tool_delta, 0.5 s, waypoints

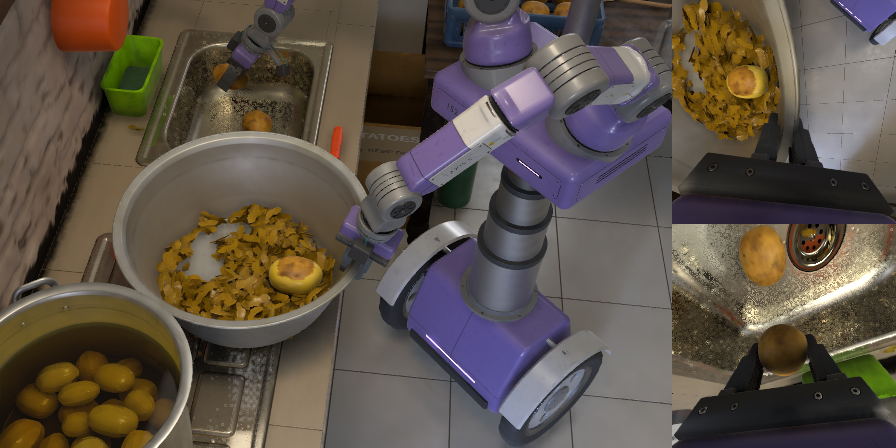R -211 1342 1600, -48 87 13, -37 -6 -93, 58. L 59 1208 946, -23 97 11, 88 26 -41, 19. Camera 2184, 2 76 65, 100 -2 0

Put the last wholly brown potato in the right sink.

R528449596500499501476 L501500498498500499481
